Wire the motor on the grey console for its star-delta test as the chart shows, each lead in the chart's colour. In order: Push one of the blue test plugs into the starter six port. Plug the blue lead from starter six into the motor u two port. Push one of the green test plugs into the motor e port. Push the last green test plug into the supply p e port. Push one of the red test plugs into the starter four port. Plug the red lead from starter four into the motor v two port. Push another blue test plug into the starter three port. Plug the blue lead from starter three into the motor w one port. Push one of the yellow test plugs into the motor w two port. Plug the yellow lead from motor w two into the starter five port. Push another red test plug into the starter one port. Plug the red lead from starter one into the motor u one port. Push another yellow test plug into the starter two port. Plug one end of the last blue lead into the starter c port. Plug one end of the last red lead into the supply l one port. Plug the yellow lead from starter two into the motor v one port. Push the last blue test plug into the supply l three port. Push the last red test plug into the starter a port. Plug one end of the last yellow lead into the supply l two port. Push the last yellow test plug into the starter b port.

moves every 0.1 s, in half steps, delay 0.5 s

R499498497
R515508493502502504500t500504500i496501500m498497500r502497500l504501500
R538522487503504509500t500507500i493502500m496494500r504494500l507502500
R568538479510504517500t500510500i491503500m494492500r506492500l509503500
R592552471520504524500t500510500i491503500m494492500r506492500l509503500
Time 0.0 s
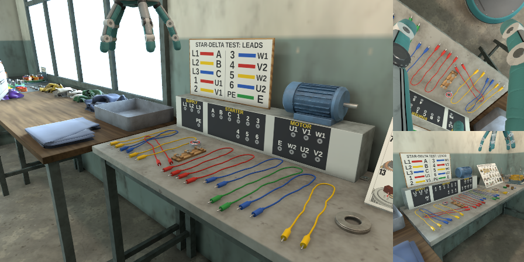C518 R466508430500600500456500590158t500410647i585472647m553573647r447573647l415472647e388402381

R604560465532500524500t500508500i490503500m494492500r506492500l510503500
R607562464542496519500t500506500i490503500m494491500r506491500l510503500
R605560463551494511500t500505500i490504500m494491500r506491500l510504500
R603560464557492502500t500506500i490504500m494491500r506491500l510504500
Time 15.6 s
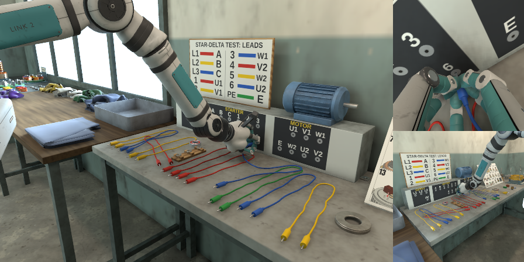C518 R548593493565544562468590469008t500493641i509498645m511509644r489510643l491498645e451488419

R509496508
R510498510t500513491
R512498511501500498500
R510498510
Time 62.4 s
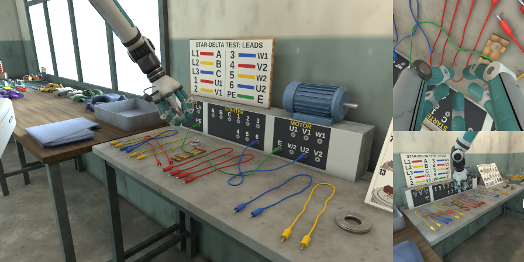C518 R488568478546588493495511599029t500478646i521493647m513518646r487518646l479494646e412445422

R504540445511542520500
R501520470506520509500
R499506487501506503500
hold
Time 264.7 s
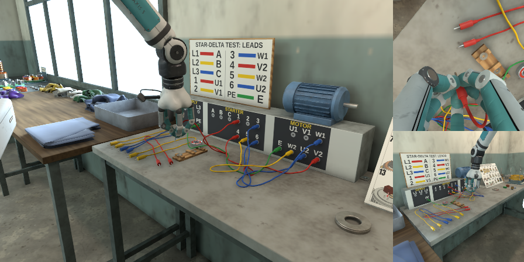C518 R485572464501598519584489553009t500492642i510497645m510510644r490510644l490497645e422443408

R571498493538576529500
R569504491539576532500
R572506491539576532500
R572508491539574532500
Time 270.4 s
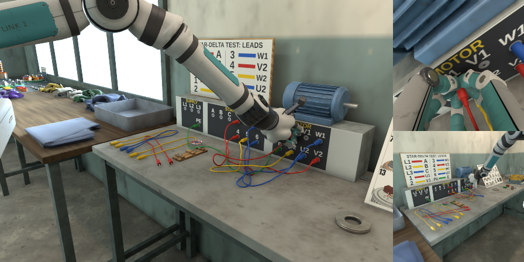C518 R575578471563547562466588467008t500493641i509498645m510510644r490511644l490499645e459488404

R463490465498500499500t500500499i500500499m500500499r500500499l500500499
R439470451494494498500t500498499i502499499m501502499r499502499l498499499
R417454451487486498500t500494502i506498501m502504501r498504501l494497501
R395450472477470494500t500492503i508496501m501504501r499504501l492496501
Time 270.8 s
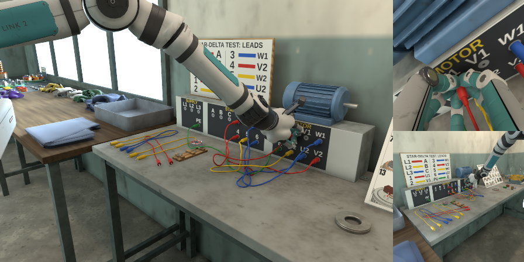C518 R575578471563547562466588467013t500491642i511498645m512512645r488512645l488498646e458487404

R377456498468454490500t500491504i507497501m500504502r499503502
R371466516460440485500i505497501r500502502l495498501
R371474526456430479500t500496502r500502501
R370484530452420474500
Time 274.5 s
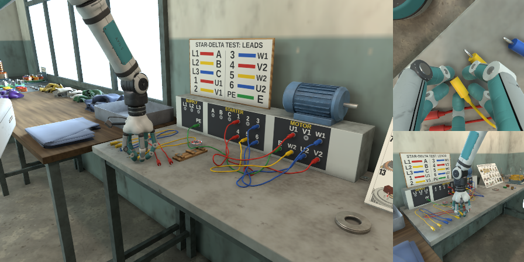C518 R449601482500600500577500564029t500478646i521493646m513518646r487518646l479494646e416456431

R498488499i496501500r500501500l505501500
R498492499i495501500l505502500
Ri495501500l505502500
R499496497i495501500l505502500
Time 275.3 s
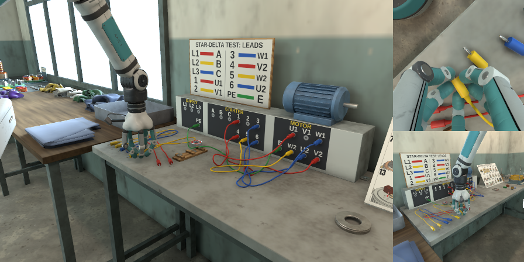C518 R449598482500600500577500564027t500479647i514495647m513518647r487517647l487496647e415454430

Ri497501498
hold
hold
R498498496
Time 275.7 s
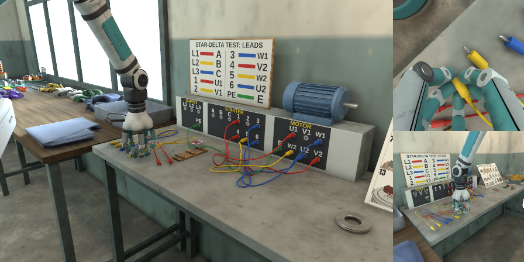C518 R449598482500600500577500564025t500480646i513496647m513517647r488516646l488496647e415454430

hold
R499498497
hold
hold
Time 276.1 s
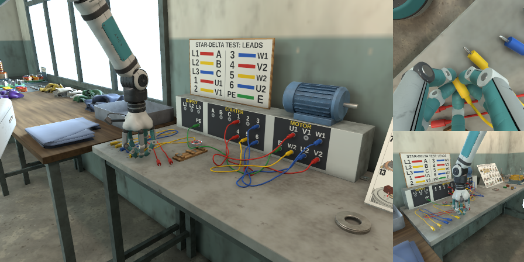C518 R449598482500600500577500564023t500481646i513496647m513516646r488515646l488496646e415454430

R506496502t500503498i492502496m495495497r504495497l508502496
R513496509t500508496i486504492m492490493r508490493l514504492
R515496510t500511494i481506488m489486490r511486490l519506488
R512496508i481505488l519506488
Rl517506488
hold
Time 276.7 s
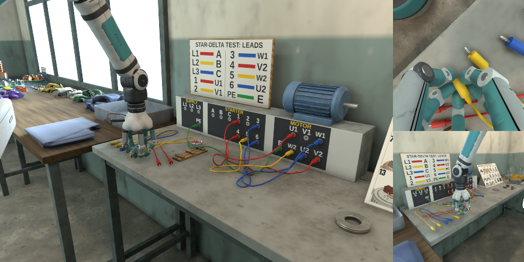C518 R449598482500600500577500564023t500481646i513496647m513516646r488515646l488496646e415454430

hold
Rt500510493i475508480m486484485r514483485l525508480
R501494498t500514490i469510474m482479480r518479479l530510474
R503478499t500514490m482479479l531510473
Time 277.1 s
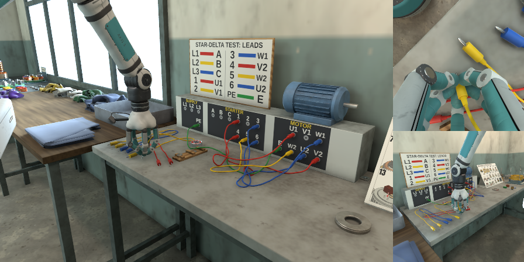C518 R452598484500600500577500564011t500488642i511497646m510511644r490510644l490497646e416456431

R503460502i469510474m482480480
R503452502
R503456502
R503472499
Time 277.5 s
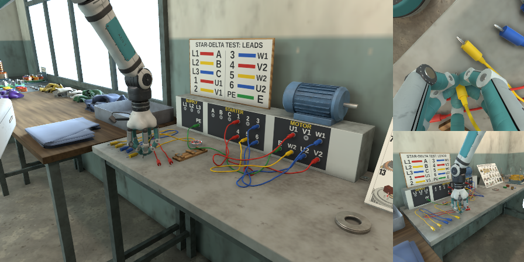C518 R452598485500600500577500564010t500489642i511497645m510511643r491510643l491497645e416456431

hold
hold
hold
R503470502503494495500m482480481
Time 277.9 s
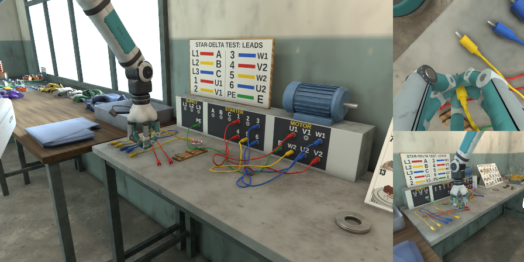C518 R453591485500600500577500564008t500491641i511497645m510510643r491509643l491497645e415452428

R507442507508484491500
R515414513517464482500
R526398518524446473500
R537396523523432463500
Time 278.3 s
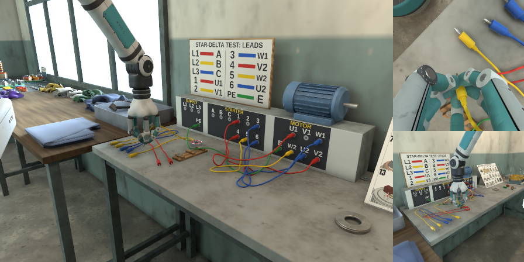C518 R454588486500600500577500564008t500491641i511497645m510510643r491509643l491497645e414451427

R546404529521424456500
R552418531514424451500
R555430530511426449500
R553442529505432447500
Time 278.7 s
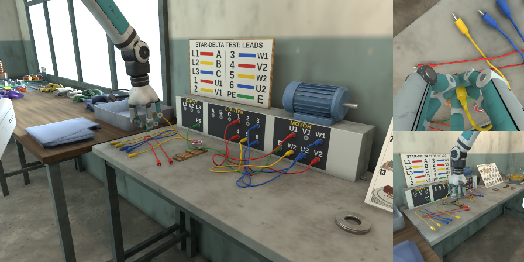C518 R457574489509599510562486577008t500491641i511497645m510510643r491509643l491497645e410444421

R552450523502440448500
R552456519497444447500m482481481
R560464515492446444500
R564472510491448443500
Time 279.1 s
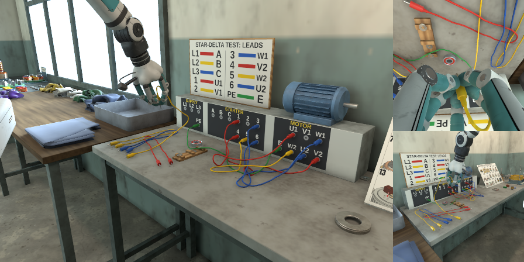C518 R468554496528590534503463593008t500491641i511497645m510510643r491509643l491497645e403435410

R563486500489456449500
R558498489488464453500
R557502484487470455500
R562512477481468450500
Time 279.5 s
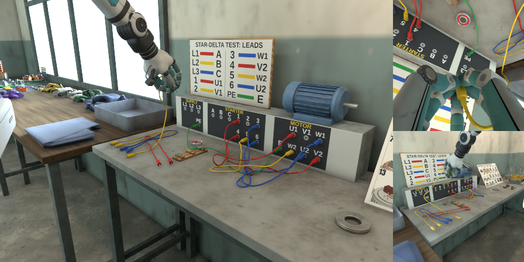C518 R480543502542575550449474582008t500491641i511497645m510510643r491509643l491497645e403434407

R566528470474464443500
R571540466470462438500
R577550465466460433500
R582562469464460429500
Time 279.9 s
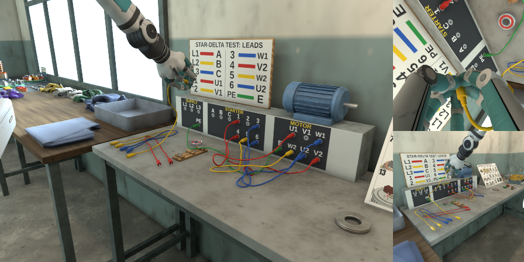C518 R494541503551563559421506561008t500491641i511497645m510510643r491509643l491497645e408436408

R584576480465464430500
R582586493468468434500
R575590508472476442500
R564584517480482455500
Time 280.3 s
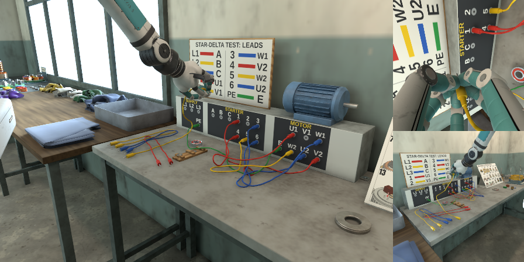C518 R509548497559551563421552532008t500491641i511497645m510510643r491509643l491497645e417441410

R548566518490490476500
R531544514
R514520507501500498500
hold
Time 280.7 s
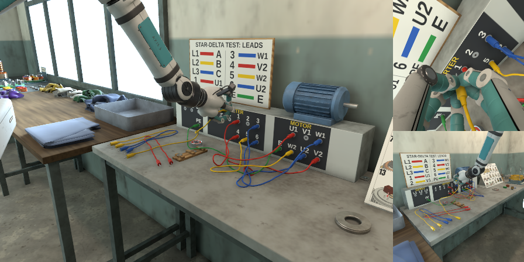C518 R528565495564537568453588496008t500491641i511497645m510510643r491509643l491497645e435458415

hold
hold
hold
R503500502
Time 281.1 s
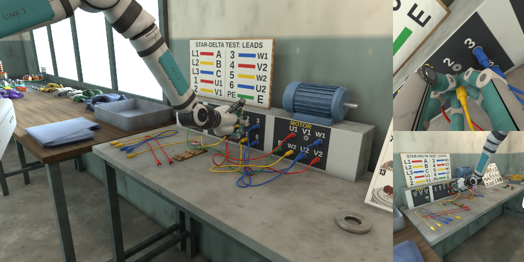C518 R538578499565532569468594487008t500491641i511497645m510510643r491509643l491497645e445476420

R507500505i470509474r519481479l531510472
R507500505
R507498505
R507496505
R507496505
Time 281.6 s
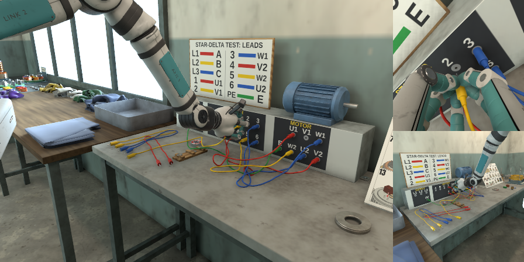C518 R538579499565531569468594487008t500491641i511497645m510510643r491509643l491497645e446478420

R507498505
R507498507
R507498507
R508496506
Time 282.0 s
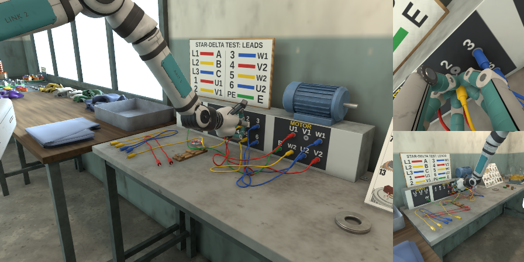C518 R539579500565531569468594487008t500491641i511497645m510510643r491509643l491497645e446479421

R510496510i469510474m482479480r518479480l531510474
R510498510
R510496510
R514498512
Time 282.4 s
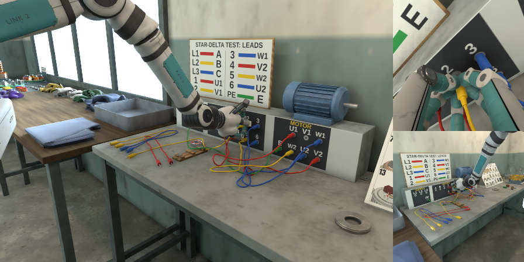C518 R541579502565531569468594487008t500491640i511497645m510510643r491509643l491497645e447481421

R517498514
R516498516
R501500498
hold
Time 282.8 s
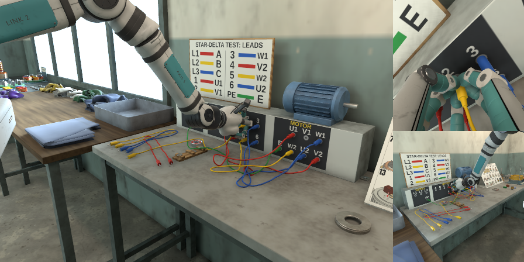C518 R542579503565531569468594487008t500491640i511497645m510510643r491509643l491497645e447482422

hold
R502498501
hold
hold
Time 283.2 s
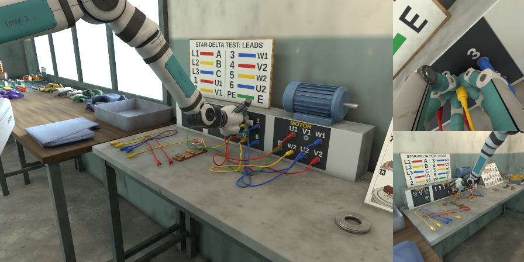C518 R543579504565532569468594487008t500491640i511497645m510510643r491509643l491497645e447483422

R498498499t500510493i471509477m484482482r516481482l529509476
R498498496t500505497i478507485m488488489r512487489l522507484
Rt500501500i484505490m491492494r509492494l516505490
R496498495t500499501i488504493m494496497r506496496l512504493
R493498493t500497502i490503495m495498498r505498498l510504495
R491498489t500497502i492503495m496499498r504499498l508503495
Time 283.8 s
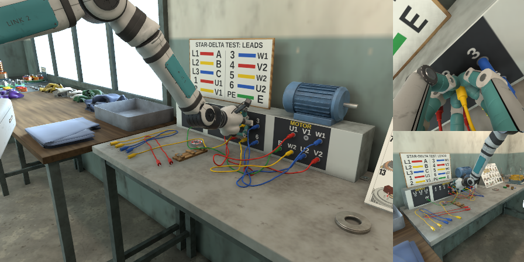C518 R543579503565531569468594487008t500491640i511497645m510510643r491509643l491497645e447482422

R489496485t500497502i493503496m497500499r503500499l507503496
R487496484i494503497m498500500r503500500l506503497
Rt500497502m499500500r502500500l505503497
Ri496502498m499500500r501500500
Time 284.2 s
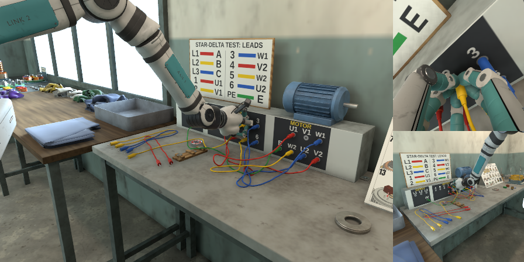C518 R542579503565531569468594487010t500489642i511496646m510510644r490509644l490496646e447482422

Rl504502497
Rm499500500l504502498
R499498497t500499500r501500499
Rt500507496i485505491m492491493r508491493l515505491
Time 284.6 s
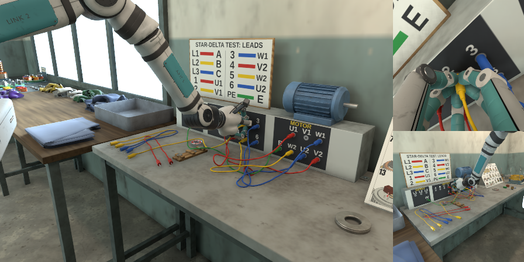C518 R541579502565531569468594487014t500486644i511495646m510512645r490511645l490496647e447480421

Rt500520487i469511474m482476478r518476478l532511473
R500498500t500530475i457515452m475466459r526466458l543514451
R503498502t500525479i459514455m476469463r524469462l541514454
R507498505t500527476i456515446m474466455r526467454l544515445
R510498507t500526477l544515446
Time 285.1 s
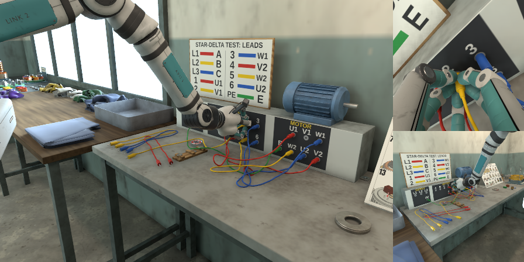C518 R541579501565531569468594487016t500484645i511496646m510513645r490512645l490496647e447480421

R510498510i456515448
R514498512t500524478r526467455l544513447
R517498514
R519496518
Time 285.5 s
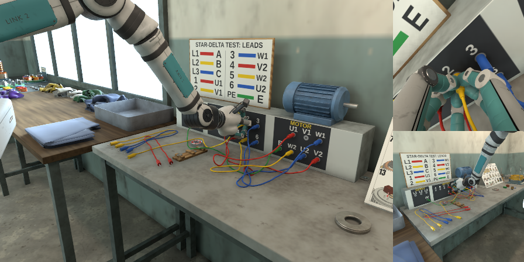C518 R541579502565531569468594487007t500491641i510496645m509510643r491509643l491497645e447480421

R522496520
R526498523
R527498524
R524500521
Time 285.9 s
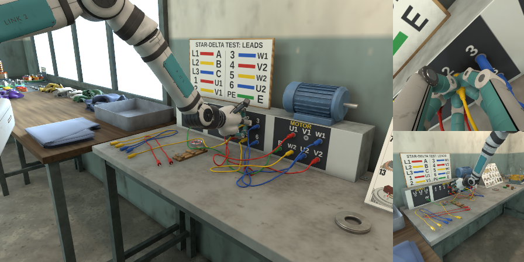C518 R541579502565531569468594487007t500493640i509496645m509510643r492509643l491498645e447481421

R504504501500500500500t500522480i458514450m471473458l542512450
Ri458515450
R505502503
hold
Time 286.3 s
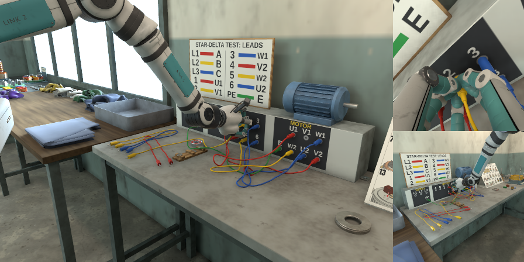C518 R542578503565531569468594487005t500494639i508497644m512504642r490509643l493499643e447482422

hold
hold
R503502499t500520484i461514459m473475465r524470464l538511460
R498502496t500509494i480507486m487488488r512485488l519506486
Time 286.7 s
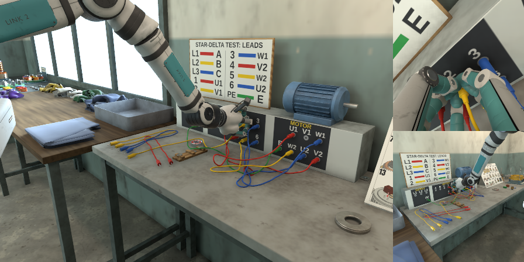C518 R542578503565531569468594487005t500494639i508496644m513504642r491508643l493499643e447481422

Rt500500499i499500500m499500500r500499500l501500500
R497502493t500500499i500501500m500501500r499500500l500500499
R485498483t500499500i501501499m500501500r500500499l499500499
R468490469502500501500t500492503i508499500m501506501r499505501l492498500
R448472452503504509500t500489505i509499500m501507502r499506502l491497501
R430456447505508521500t500490505m501507503r498506502l491497502
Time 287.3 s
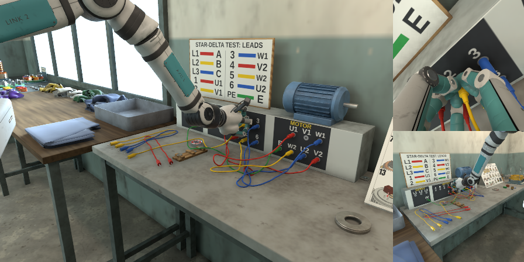C518 R542578503565531569468594487006t500493640i508495644m513504642r491508643l493498644e447481422

R408452461513518545500t500494503i505500501m498507502l494497501
R390456483520526567500t500497502l497498501
R388464501523534576500t500498501
R393476507525542577500m500502500r500501500
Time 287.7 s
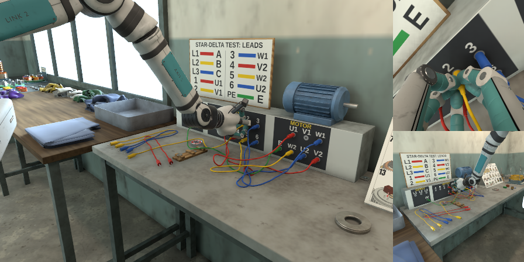C518 R539578500565532569468594488013t500490641i513494646m515508644r489511644l488497645e446478420

R403484511522548574500
R412488512519550571500t500499500
R420490511516548565500
R431492509514546553500
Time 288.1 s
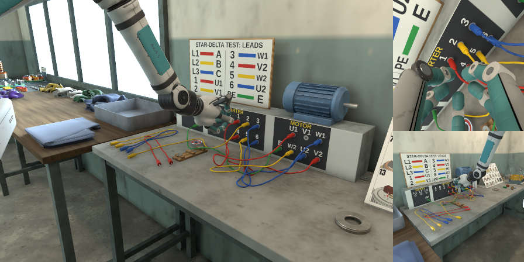C518 R519569492561545565439579502026t500479646i520493646m514516646r487517646l480493646e434457416

R438494509512544547500
R441496508508542544500
R441498508505542542500
R443498509505544539500
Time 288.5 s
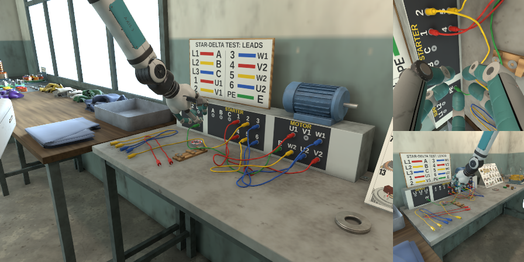C518 R498567494551567555414534538028t500478646i521494646m514518646r487518646l479493647e420445414

R443498509503546538500
R438504509500550539500
R434508508497554539500
R430514510496556538500
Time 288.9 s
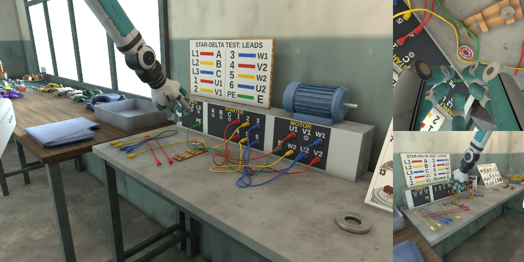C518 R483566495540579546427498568029t500477646i521494646m514518646r487518646l479493647e413441414

R423524510492562540500
R417534511487566540500
R414546512481564535500
R416556510477556530500
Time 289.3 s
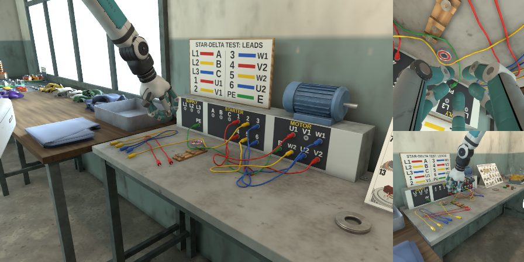C518 R470567497529589535458479588029t500477646i521494646m514518646r487518646l479493647e409440416

R429550507481540521500
R449536504487524513500
R473518501494512505500
R491506499
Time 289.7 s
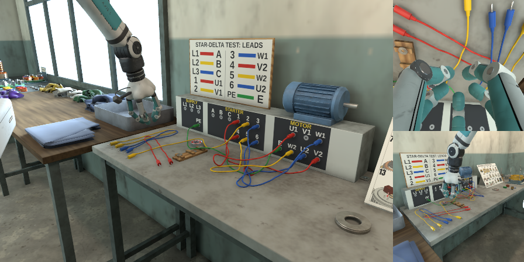C518 R453573499514597518509480598029t500477646i521493646m514518646r487518646l479493647e406443422

hold
hold
R497524493501496503500
R492552490501494503500
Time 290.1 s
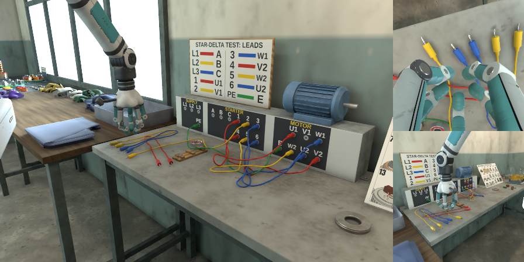C518 R437584501501600501542499591029t500477646i521493646m514518646r487518646l479493647e405451432

R492560490500494500500
R496552492
R498542496
R499530497
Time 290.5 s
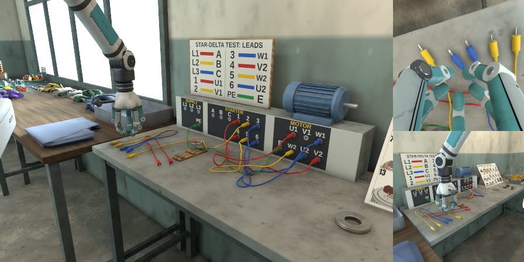C518 R436585501501600500543499590029t500477646i521493646m514518646r487518646l479493647e405452433

R499516497
hold
hold
R498498499t500499501m500501500
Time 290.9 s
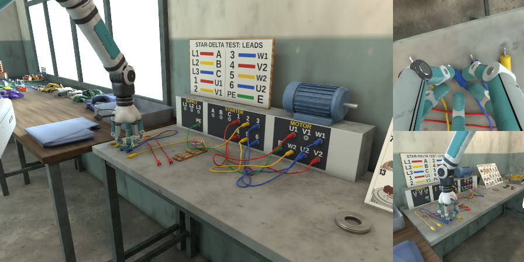C518 R435598500500600500540500592029t500477646i521493646m514518646r487518646l479493647e407458438

R498494499t500503500i497501500m498498500r502497500l504501500
R499490497t500504500i496501500m497497500l505502500
R498486496t500505500i495501500r503496500l505502500
R498484496t500499500i495501500m500501500r500501500l505502500
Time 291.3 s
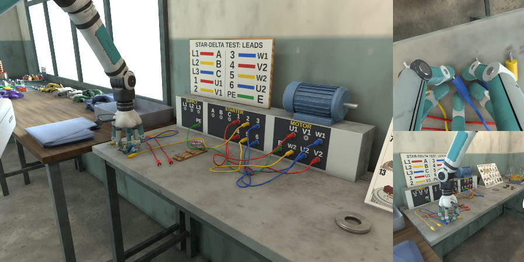C518 R435601500500600500540500592029t500478646i521493646m514518646r487518646l479493647e408460440

R499486497i495502500r500501500l505502500
Ri495502500l506502500
R499496497i495502500l506502500
Ri499500499l506502499
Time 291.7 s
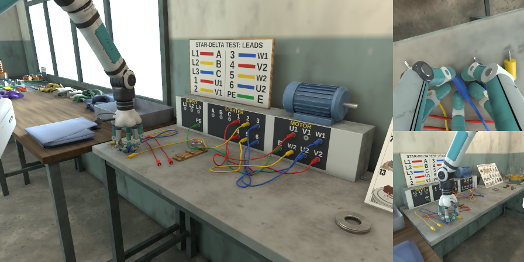C518 R435600500500600500540500592025t500480646i518494647m513517647r488516647l482494647e408460439

Rt500502499i496501497m498497498r503496498l504501497
Ri496501497
Rm498497499
Rr502498499
